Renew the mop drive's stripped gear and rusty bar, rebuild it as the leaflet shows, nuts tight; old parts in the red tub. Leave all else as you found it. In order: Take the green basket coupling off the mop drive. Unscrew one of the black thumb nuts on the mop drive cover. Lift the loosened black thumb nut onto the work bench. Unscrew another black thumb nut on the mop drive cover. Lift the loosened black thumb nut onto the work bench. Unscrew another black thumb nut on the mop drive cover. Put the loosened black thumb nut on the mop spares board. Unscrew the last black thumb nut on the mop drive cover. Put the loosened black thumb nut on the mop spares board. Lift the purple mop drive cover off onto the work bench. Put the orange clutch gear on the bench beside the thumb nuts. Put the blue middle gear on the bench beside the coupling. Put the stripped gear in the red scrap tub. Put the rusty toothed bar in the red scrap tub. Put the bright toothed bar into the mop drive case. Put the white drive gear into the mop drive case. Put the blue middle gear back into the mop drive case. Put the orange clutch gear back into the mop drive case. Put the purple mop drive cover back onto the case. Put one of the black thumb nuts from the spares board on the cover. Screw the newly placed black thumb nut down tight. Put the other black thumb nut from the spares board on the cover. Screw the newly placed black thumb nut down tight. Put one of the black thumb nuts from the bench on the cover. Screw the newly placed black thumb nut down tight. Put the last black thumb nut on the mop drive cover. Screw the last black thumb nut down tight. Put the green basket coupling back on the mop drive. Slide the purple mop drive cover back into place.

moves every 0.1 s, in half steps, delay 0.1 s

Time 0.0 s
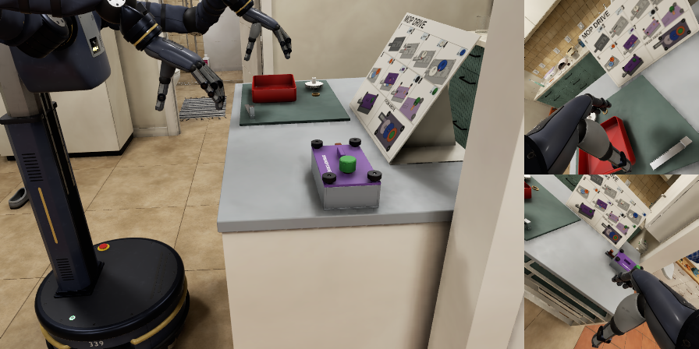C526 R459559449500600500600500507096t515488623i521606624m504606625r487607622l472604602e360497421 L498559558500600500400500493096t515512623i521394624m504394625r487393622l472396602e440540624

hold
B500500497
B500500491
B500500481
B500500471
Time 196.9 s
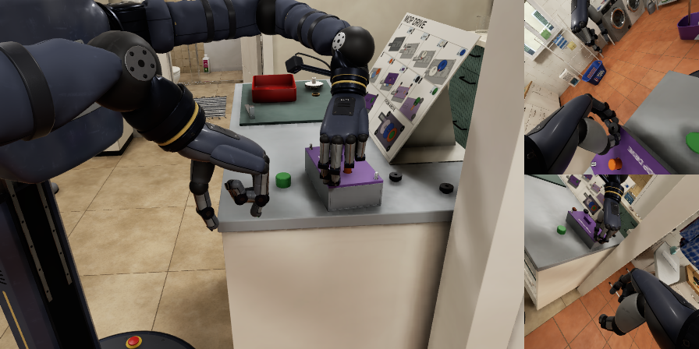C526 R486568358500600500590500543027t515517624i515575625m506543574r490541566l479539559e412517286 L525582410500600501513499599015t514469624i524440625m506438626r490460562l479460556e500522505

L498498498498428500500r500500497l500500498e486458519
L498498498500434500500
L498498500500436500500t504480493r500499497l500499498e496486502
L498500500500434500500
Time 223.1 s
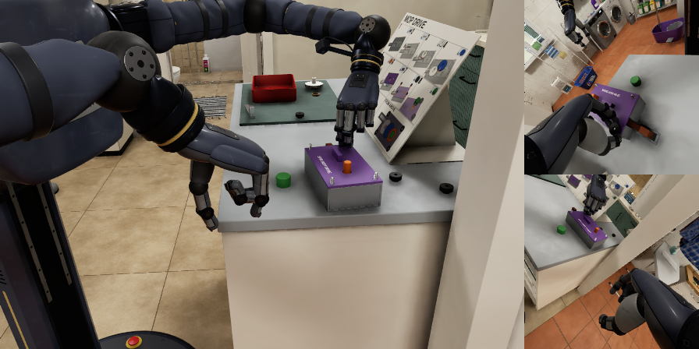C526 R486568358500600500590500543027t515517624i515575625m506543574r490541566l479539559e412517286 L539582451500600500539500592018t515471624i524438626m506438625r490460566l479461559e491525520

L498500502500412500500t502480493i498510496m499509496
L498498502500406498500t502482494i498511496r500500497e446490555
L498498500500414498500t503482494i498512496m499510496r500500497l501499498
L498498498498420500500l501499498
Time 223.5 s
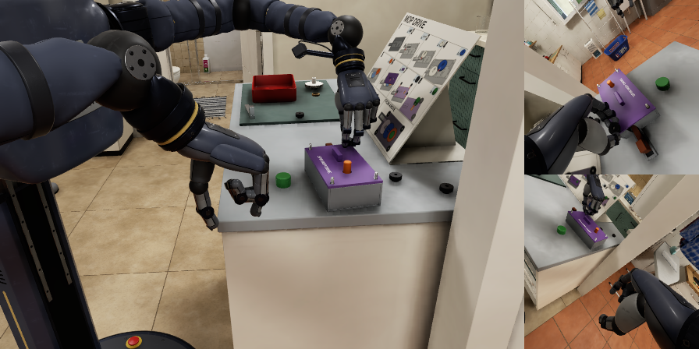C526 R486568358500600500590500543027t515517624i515575625m506543574r490541566l479539559e412517286 L539582451500600501482499598015t514468624i524439625m505439625r490460562l479461556e483524529

L498498498498424500500r500500497l501499498
L498498498500426500500m500509497r500500497l500500498
L498498498500426500500
L498500498500426500500r500499498l500500498
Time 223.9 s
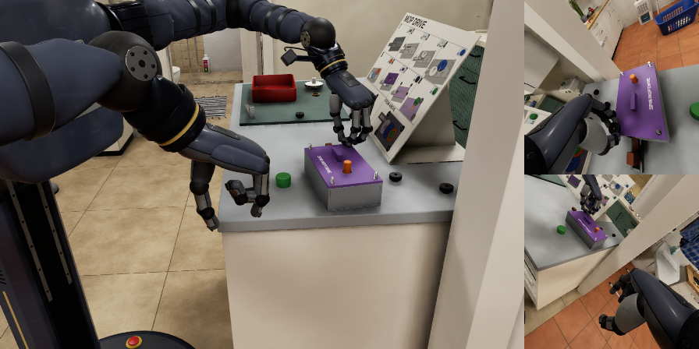C526 R486568358500600500590500543027t515517624i515575625m506543574r490541566l479539559e412517286 L538582451499600500426500567014t514469624i524440625m505439625r490460559l479460553e477524534

L500500498502424500500
L500500498502418500500
L500500498502406500500r499499499l500499499e548492456
L500500498502396500500
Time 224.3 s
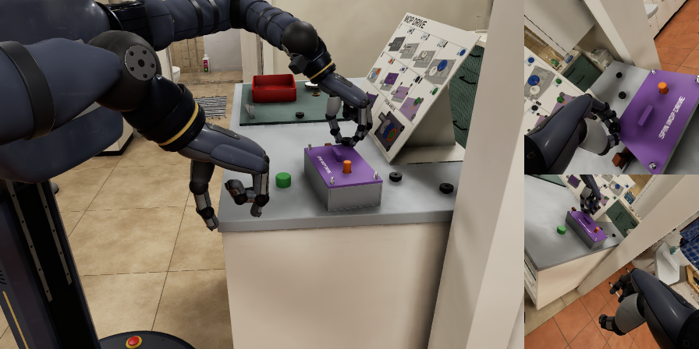C526 R486568358500600500590500543027t515517624i515575625m506543574r490541566l479539559e412517286 L538582451500600499401500510014t514469624i524440625m505439625r490459557l479459552e483523529

L502500498502390500500e570490422
L502500498502388500500r500499499
L502498498502388502500e562494404
L500500496502388502500t505481493r500499499e552484407
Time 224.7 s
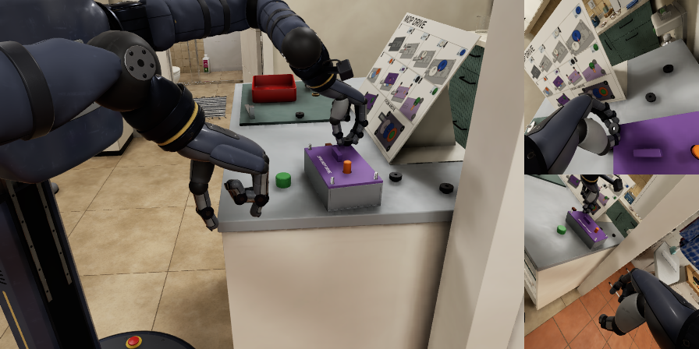C526 R486568358500600500590500543027t515517624i515575625m506543574r490541566l479539559e412517286 L539582451500600499419500441014t514469624i524440625m505439625r490458556l478459551e494522516

L498500496502388502500e542460406
L500500498502386504500e530434407
L500500500502386504500e521440414
L500498500502398502500e512460433
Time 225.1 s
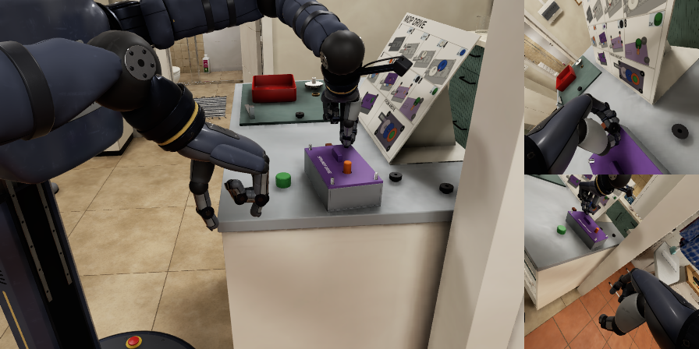C526 R486568358500600500590500543027t515517624i515575625m506543574r490541566l479539559e412517286 L539582451500600499491499400014t514469624i525440625m505440625r490457556l478459551e503514497

L500498500502438502500
hold
hold
hold
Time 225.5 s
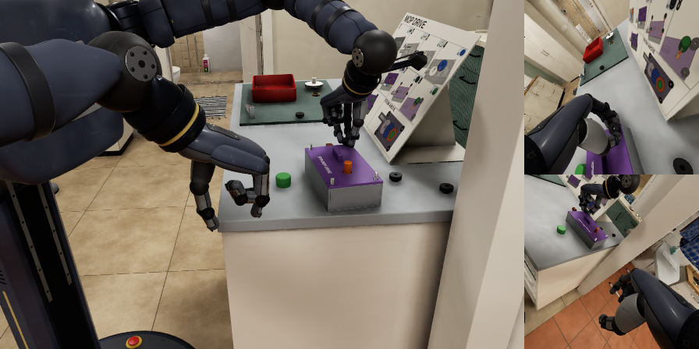C526 R486568358500600500590500543027t515517624i515575625m506543574r490541566l479539559e412517286 L539582451500600500529500404014t515469624i525440625m505440625r490457556l478459551e505509488

hold
Lt503482494m500507497
Lt501491498i499505499m500503499
Lt500501500i500499500m500499500
L500500500500504500500t500502500i500498500m500498500
L500500500500514500500t500502500i500497500m500497500
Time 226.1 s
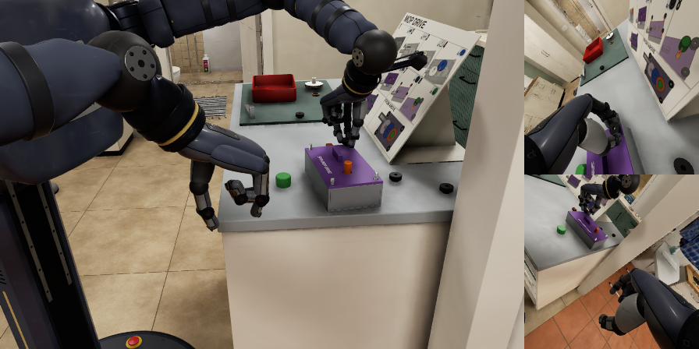C526 R486568358500600500590500543027t515517624i515575625m506543574r490541566l479539559e412517286 L539582451500600500527501404018t515471624i525438626m505438625r490457556l478459551e505509488

L500500500498550500500t500503500i500497500m500496500e493482513
L500500500498588500500t500507500i500492500m500492500r500501502l500501502
L498498500500604498500t500506500i499493500m500493500r500501504l501503503
L498498500500608498500t500503500m501495500r500503505l500502505e475482558
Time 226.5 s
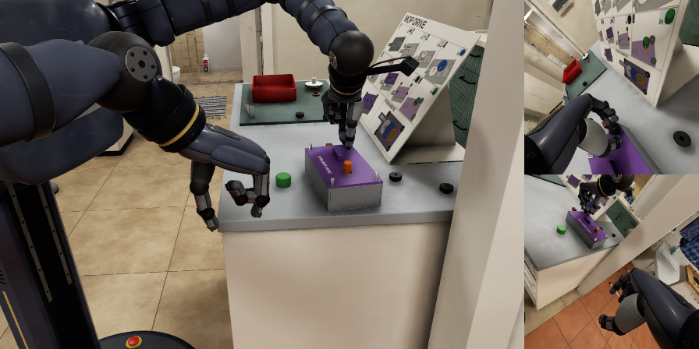C526 R486568358500600500590500543027t515517624i515575625m506543574r490541566l479539559e412517286 L539582451500600500471500404031t515477624i525431626m505431625r490458558l478460553e502505495

L498500500500608500500r500501506e468500579
L498500500500608500500r500500504l500500502
L498500502500608500500r500499503l501500502e452538600
L500500502500608500500r500500502
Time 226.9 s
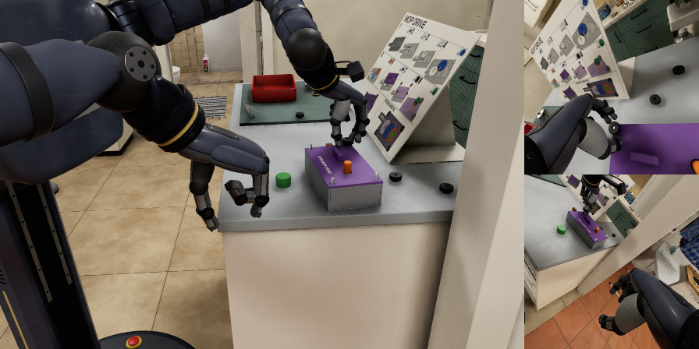C526 R486568358500600500590500543027t515517624i515575625m506543574r490541566l479539559e412517286 L538582450500600500410500457033t515477624i524429626m506429625r490459564l478461557e494508513

L500500502498606500500r500500502l501500502
L500500502498602500500l500500502
L500500502498592500500r500500501
L502500502498580500500
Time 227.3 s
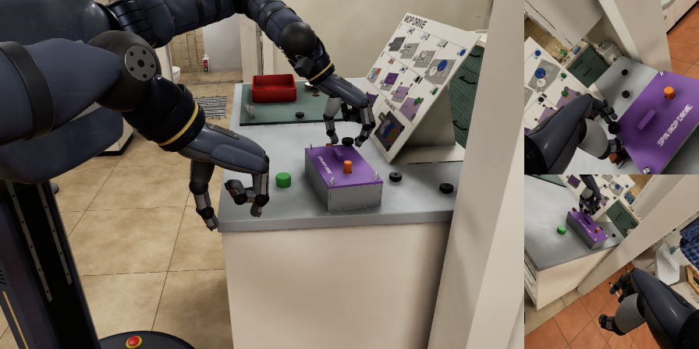C526 R486568358500600500590500543027t515517624i515575625m506543574r490541566l479539559e412517286 L538582451499600501405499532033t515477624i524429626m506429625r490459566l478461559e481515530

L502500502498574500500e474508524
L502500504498572500500
L504498502498568500500
L504500502498566500500e506520498
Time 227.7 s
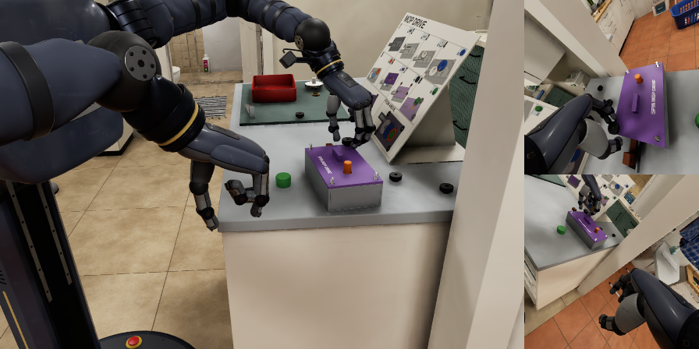C526 R486568358500600500590500543027t515517624i515575625m506543574r490541566l479539559e412517286 L538582451500600501436499577033t515477624i524429626m506429625r490459566l478461559e478517533

L502500500500570500500e513532493
L500500502500576500500e521536486
L502500500500582500500e534534473
L502500500500592500500
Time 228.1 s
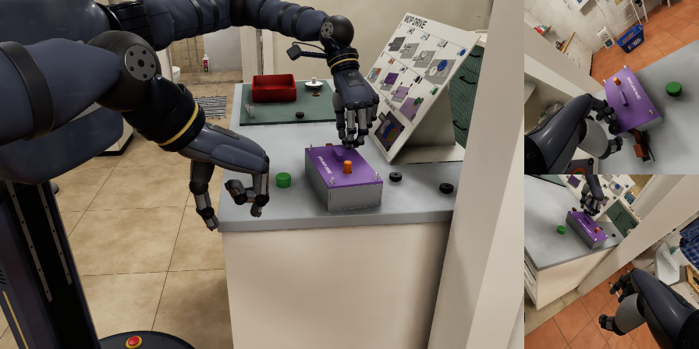C526 R486568358500600500590500543027t515517624i515575625m506543574r490541566l479539559e412517286 L539582451500600501480499598033t515477624i524429626m506429625r490459566l478461559e481522531

L500500498500598500500
L500500498498574500500
L500500500500542500500
L500500502502518500500
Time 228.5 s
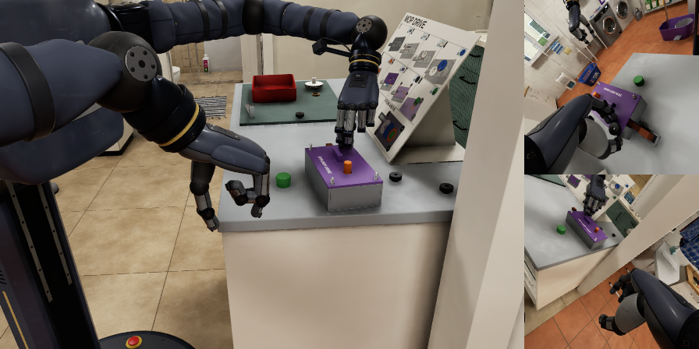C526 R486568358500600500590500543027t515517624i515575625m506543574r490541566l479539559e412517286 L539582451500600499541500591033t515477624i524429626m506429625r490459566l478461559e491526520

hold
L500500500
hold
Lt500497500i500505499m500504500
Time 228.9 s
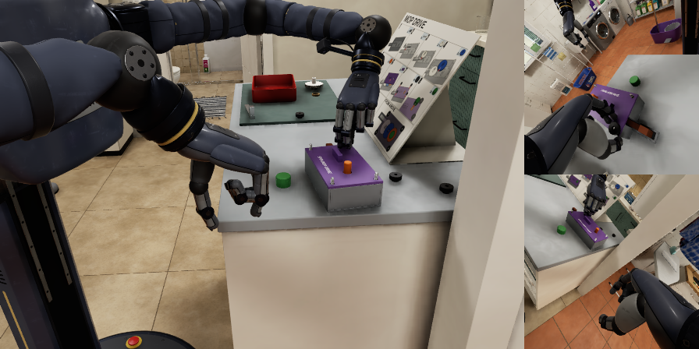C526 R486568358500600500590500543027t515517624i515575625m506543574r490541566l479539559e412517286 L539582451500600500543500590033t515477624i524429626m506429625r490459566l478461559e492526519

Lt500496500i500506499m500505500
L498500500500498500500i500506500m500505500
Lt500497500i500504500m500505500
L500500500500498500500t500497500i500504500m500505500
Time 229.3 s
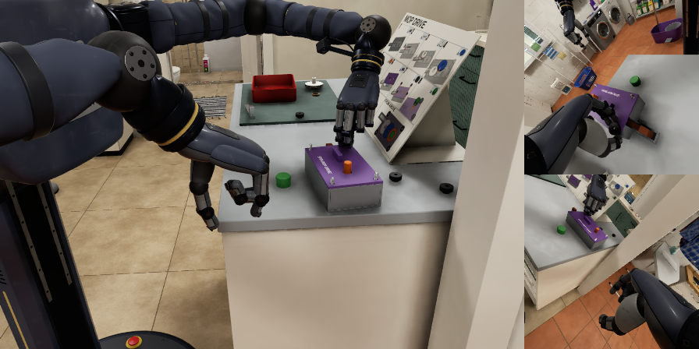C526 R486568358500600500590500543027t515517624i515575625m506543574r490541566l479539559e412517286 L539582451500600500542500591023t515473624i524436625m506435625r490459566l478461559e492526520

Lt500497500i500505500m500505500
L500500502500498500500t500497500i500502500m500505500
L500500502t500499500i500499500m500500499
L500500502500490500500t501494499i499503499m500504498
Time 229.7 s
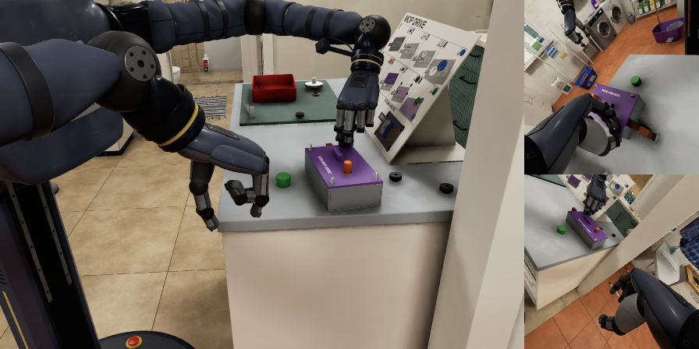C526 R486568358500600500590500543027t515517624i515575625m506543574r490541566l479539559e412517286 L539582451500600500541500591019t515471624i524437626m506438626r490459566l478461559e491526520

L500502502500452500500t501487497i499507498m499507497r500500497l501499498
Re500498500 L500500502500412500500t501490497i499507498m499506498e449488556
L498498502500404500500t501489497i499507498m500506498r500500497l501499497
L498500502500414498500t502488496i498508497m500507497r500500497
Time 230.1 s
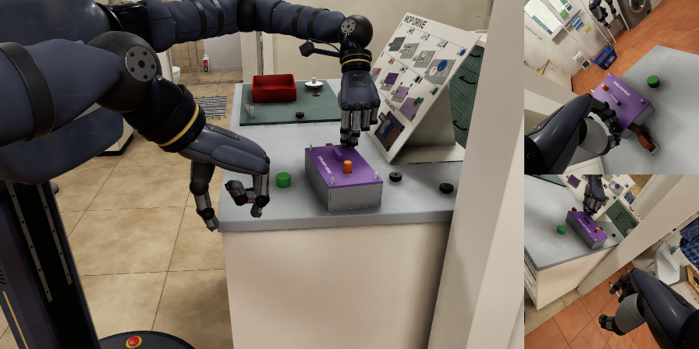C526 R486568358500600500590500543027t515517624i515575625m506543574r490541566l479539559e412517286 L539582451500600501498499600016t515469624i524438625m506439625r490459563l479460557e486525526

L500500498498420498500t502485495i498509497m500508496l500500498
L500498498498422500500t503483495i498510497r500500497l500500498
L498498498500426500500t503482494r500500497l500500498
L498498498500428500500l500499498
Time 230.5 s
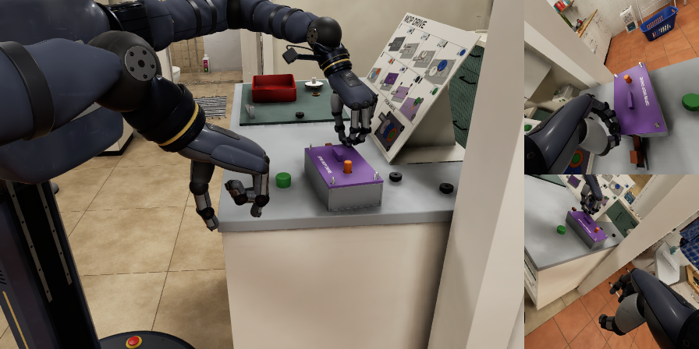C526 R486568358500600500590500543027t515517624i515575625m506543574r490541566l479539559e412517286 L539582451500600500436499577015t514469624i524439625m506440625r490459560l479460554e477524534

L498498498500426500500m500508497r500499497l500499498
L500500498500422500500
L500500496500418500500t503483495l500499498
L500500496502408500500r500499499
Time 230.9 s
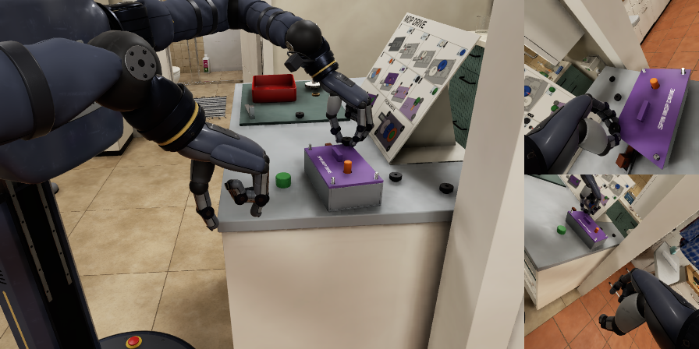C526 R486568358500600500590500543027t515517624i515575625m506543574r490541566l479539559e412517286 L539582451499600500407500536015t514469624i524439625m506439625r490459557l478459552e479524533

L500500496502396500500e563488437
L500500496502390500500
L500498496502388500500r499499499
L500500496502388502500e562498406
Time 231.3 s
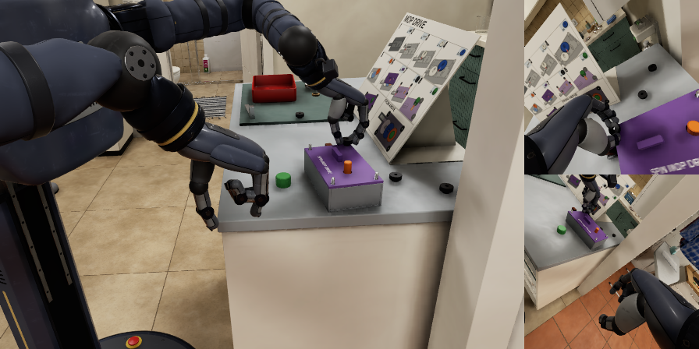C526 R486568358500600500590500543027t515517624i515575625m506543574r490541566l479539559e412517286 L539582451501600499413500450015t514469624i524439625m506439625r490458556l478458551e494523516

L500500498502388502500e552480407
Re500506500 L500500498502386502500e542450406
L500500498502386504500e530434407
L500500498502386504500e519438416
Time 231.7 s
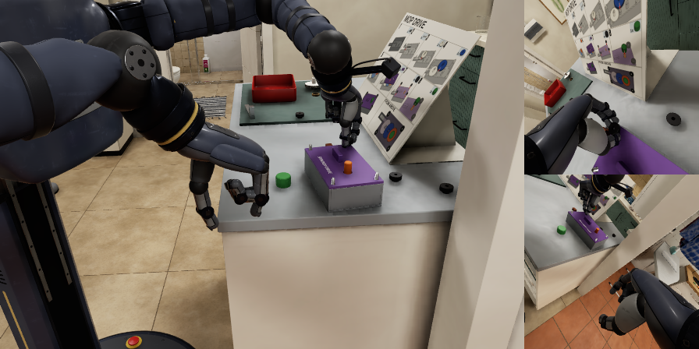C526 R486568358500600500590500543027t515517624i515575625m506543574r490541566l479539559e412518286 L539582451500600500481500402015t514469624i524439625m506439625r490457556l478458551e503514496

L500498498500398502500e513464437
L500498498500440500500
L500498500500480502500t504483494
hold
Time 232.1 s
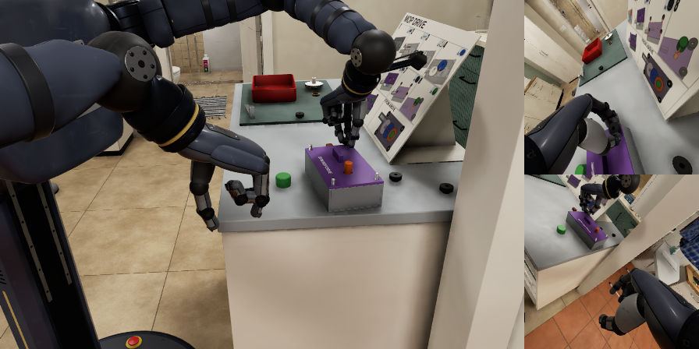C526 R486568358500600500590500543027t515517624i515575625m506543574r490541566l479539559e412518286 L539582451500600500529500404015t514469624i524439625m506439625r490457556l478458551e505510488

hold
L500500500t503488497i498507498m499505498
Lt500496499i500502499m500502499
L500500500500504500500t499501500i500499500m500499500
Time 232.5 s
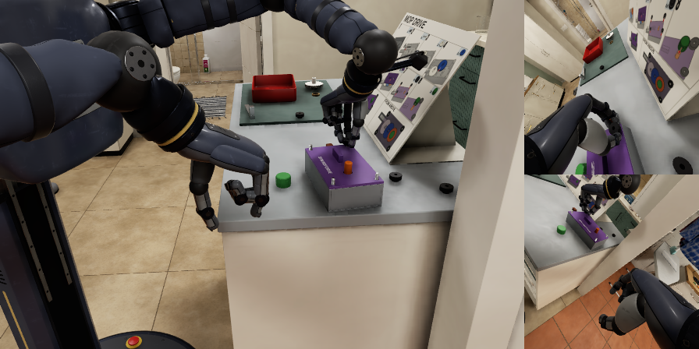C526 R486568358500600500590500543027t515517624i515575625m506543574r490541566l479539559e412518286 L539582451500600500529500404016t515470624i524438625m506439625r490457556l478458551e505510488

L500500500500514500500t499502500i500498500m501497500
L500500500500550500500t500503500i500497500m500496500
L500500500500588500500t500504500i500495500m500495500r500500501e485478535
L498498500500604500500t500506500i500493500m500492500r500502503l500500503
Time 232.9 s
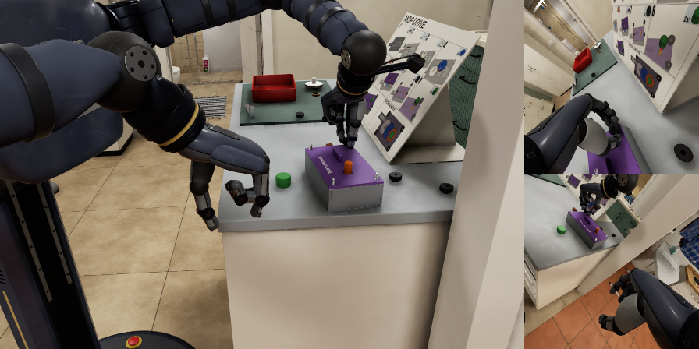C526 R486568358500600500590500543027t515517624i515575625m506543574r490541566l479539559e412518286 L539582450500600500492500400023t515473624i524435625m506435625r490457556l478458551e503508492

L498498500500608500500t500504500m500494500r500502506l501502505e473480562
L498500502500608500500m500497500r500500505l500501503
L498500502500608500500r500500503l501502505e460516594
L498500500498608500500r500500502
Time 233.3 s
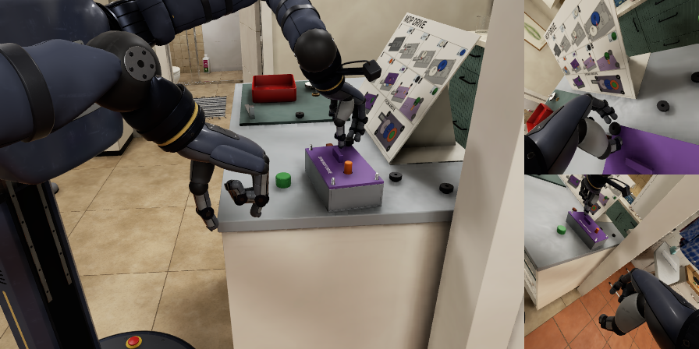C526 R486568358500600500590500543027t515517624i515575625m506543574r490541566l479539559e412518286 L539582451500600500427500431032t515477624i524430625m506429625r490459562l478460555e499505503

L498500500498608500500r500500502
L500500502500606500500r500500502l500500502e438544594
L500500504500602500500r500500502
L502500504498592500500
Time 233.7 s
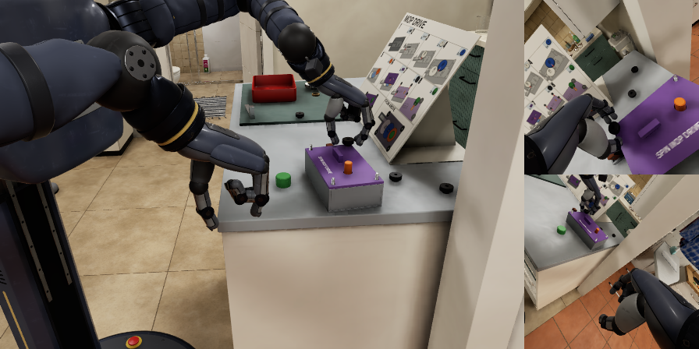C526 R486568358500600500590500543027t515517624i515575625m506543574r490541566l479539559e412518286 L538582451499600501401499516033t515477624i524429626m506430625r490459564l478461559e484515527

L502500502498582500500
L502500502498574500500r500501501e474508524
L502500502498570500500
L502500502498568500500
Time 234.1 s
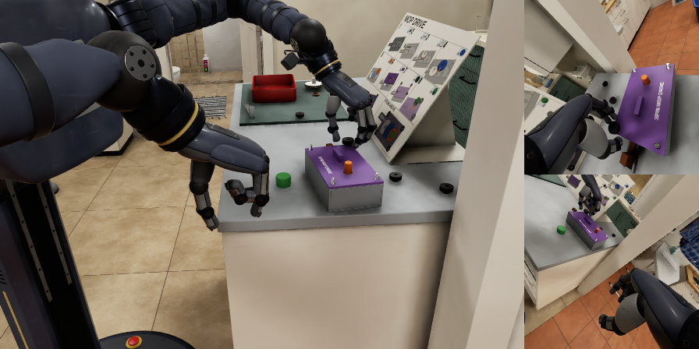C526 R486568358500600500590500543027t515517624i515575625m506543574r490541566l479539559e412518286 L539582451500600501427499568033t515477624i524429626m506430625r490460566l478461560e478517533

L502500502498568500500
L504500502500572500500e513520491
L502500500500576500500e523534484
L500500500500580500500e532536475
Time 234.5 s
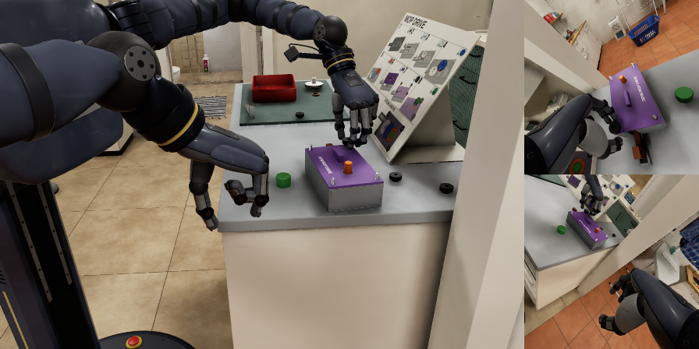C526 R486568358500600500590500543027t515517624i515575625m506543574r490541566l479539559e412518286 L539582451500600501473499596033t515477624i524429626m506430625r490460566l478461560e481522531

L500500500500592500500
L500500500500598500500
L502500498498574500500
L502500498500540502500
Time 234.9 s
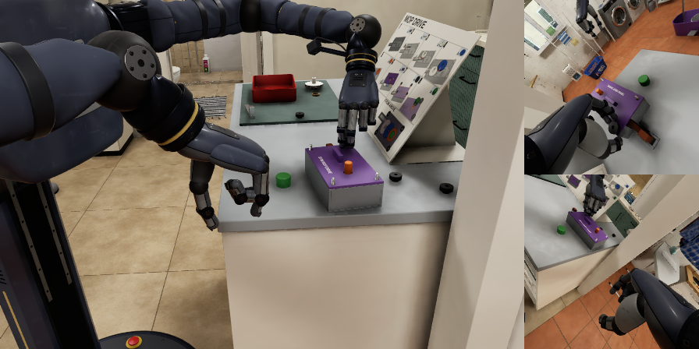C526 R486568358500600500590500543027t515517624i515575625m506543574r490541566l479539559e412518286 L539582451500600499536501593033t515477624i524429626m506430625r490460566l478461560e490526521

L500500500502518500500
hold
hold
hold
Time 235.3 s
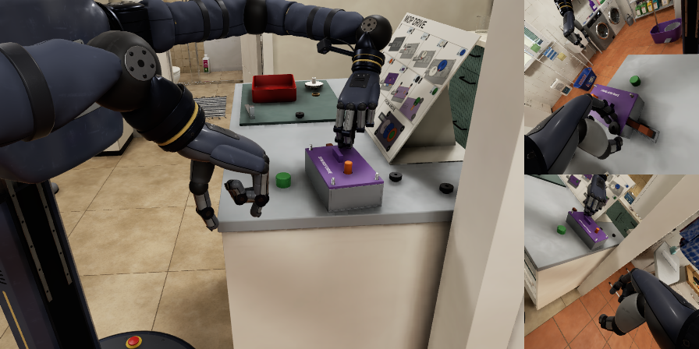C526 R486568358500600500590500543027t515517624i515575625m506543574r490541566l479539559e412518286 L539582451500600500543500590033t515477624i524429626m506430625r490460566l478461560e492526519

L500500500500498500500t500497500i500505500m500504500
Lt500496500i500506500
L500498500500498500500m500505500
Lt500497500i500506500m500505500
L500500500500498500500t500497500i500506500m500505500
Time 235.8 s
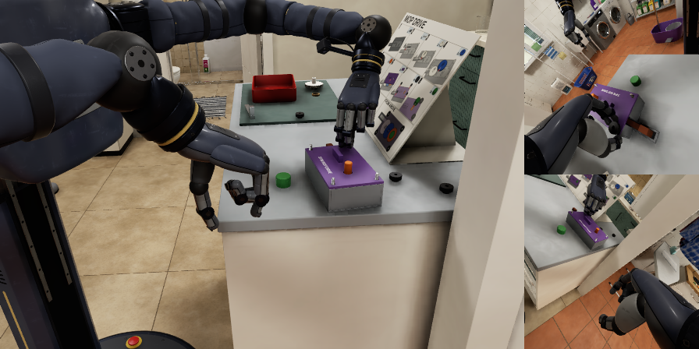C526 R486568358500600500590500543027t515517624i515575625m506543574r490541566l479539559e412518286 L539582451500600500542500591025t515474624i524435626m506434625r490460566l478461560e492526519

Lt500497500i499501499m500505500
Lt500497500i499500499m500505500
L500500502500490500500t500496500m500499500
L500500502500450500500t500498500i500503500m500502499
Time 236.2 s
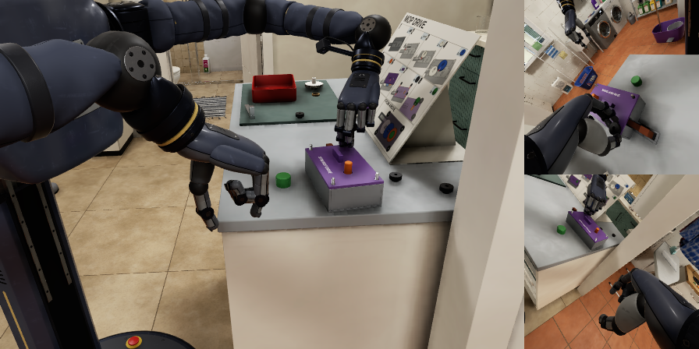C526 R486568358500600500590500543027t515517624i515575625m506543574r490541566l479539559e412518286 L539582451500600500541500591019t515471624i524436625m506438626r490460566l478461560e491526520

Re500502500 L500500502500412500500t501491497i499507498m500506497r500500498l501500498e451488556
L496500502500406500500t502484495i499510497m499510496r500500497
L496500502500414500500t503482494i498510497m499511496l501500497
L498498498500418498500i498510497r500500497
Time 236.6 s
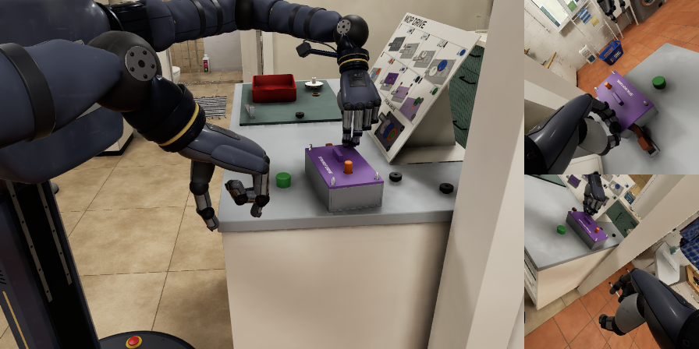C526 R486568358500600500590500543027t515517624i515575625m506543574r490541566l479539559e412518286 L539582451500600501482499598016t514469624i524438625m506439625r490460564l479461558e481524531

L500498498498422498500t503482494r500500497l501500498
L500498498498426500500l501499498
L498498498500428500500r500500497l500499498
L498498498500426500500
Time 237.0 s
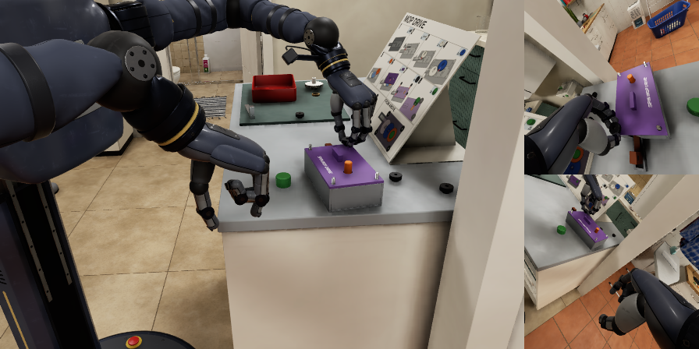C526 R486568358500600500590500543027t515517624i515575625m506543574r490541566l479539559e412518286 L539582451499600500431499572015t514469624i523439625m506440625r490460561l479460555e477524534

L500498496500424498500r500499497l500500498
L500498496502418500500
L500500496502408500500r500499498l500499498e548490456
L500500496502396500500
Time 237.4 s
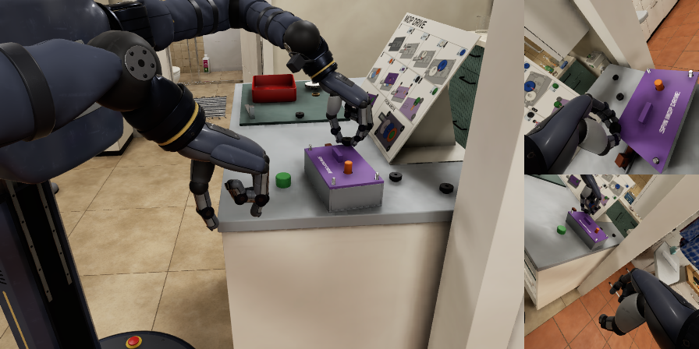C526 R486568358500600500590500543027t515517624i515575625m506543574r490541566l479539559e412518286 L539582451499600500402499520015t514469624i523438625m506440625r490459558l479460553e484523529

L502498498502390500500
L502500498502388500500r500499499l500499499e569490408
L502498498502388500500
L500498498502388502500e552488405
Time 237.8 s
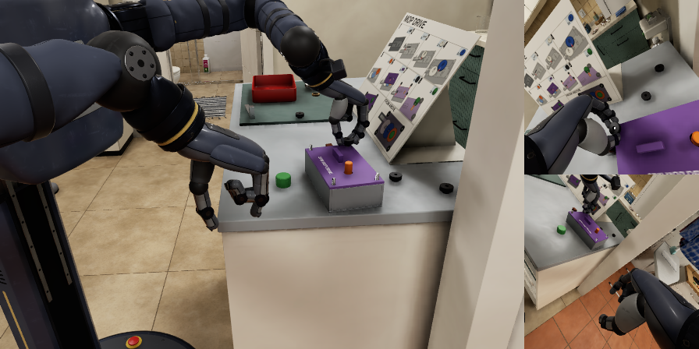C526 R486568358500600500590500543027t515517624i515575625m506543574r490541566l479539559e412518286 L539582451500600499419500441015t514469624i523439625m506440625r490458557l478458552e497522511

L500500498502386504500r499498499e542458404
L500500498502386502500e530436407
L500498500502388502500e519440416
L502498500502398502500e512462433
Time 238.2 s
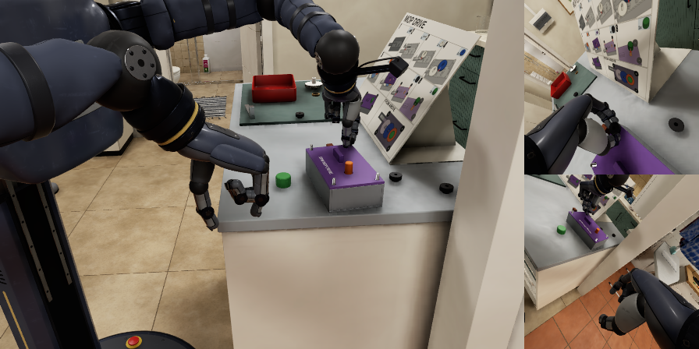C526 R486568358500600500590500543027t515517624i515575625m506543574r490541566l479539559e412518286 L539582450501600499491499400015t514469624i523438625m506440625r490457556l478458551e504511492

L502498500502438502500
hold
hold
hold
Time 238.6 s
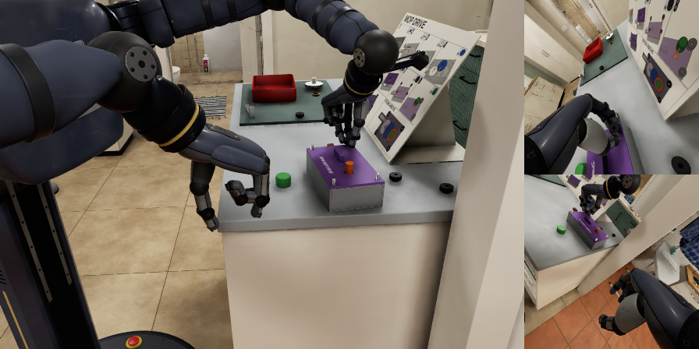C526 R486568358500600500590500543027t515517624i515575625m506543574r490541566l479539559e412518286 L539582450500600501529501404015t514469624i523438625m506440625r489457556l478458551e505509487

hold
Lt503488497i500506499m500505498
Lt501494499i500503499m500503499
Lt499500500i499500500m500500499
L500500500498502500500t500501500i499499500m500499500
L500500500498512500500t500502500i499497500m500497500
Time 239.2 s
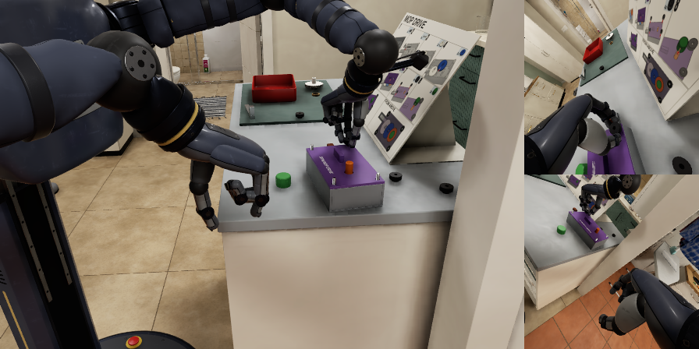C526 R486568358500600500590500543027t515517624i515575625m506543574r490541566l479539559e412518286 L539582450500600500528500404018t514471624i523437625m506439625r489457556l478458551e505509488

L498500500500550500500t500503500i500496500m500496500e491482517
L498500500500590498500t500506500i500493500m500491500r500502502l500501502
L498498500500606498500t500504500i501495500r500501504l500501503e480476548
L498498502500608500500r500502507l501502505
